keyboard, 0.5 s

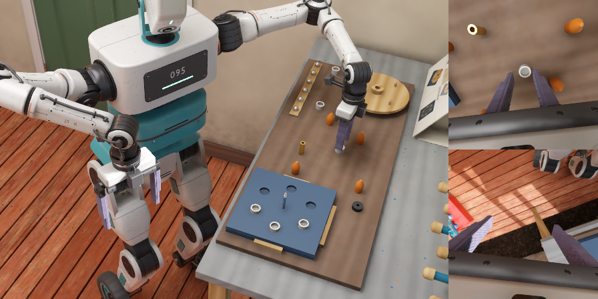R -187 1132 982, 0 100 0, 79 0 61, 128. L 414 1248 1387, -1 100 0, 50 1 87, 40. Base. Camera 1312, 3 68 73, 100 -4 0

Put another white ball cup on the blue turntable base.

L> d2 f5 w3
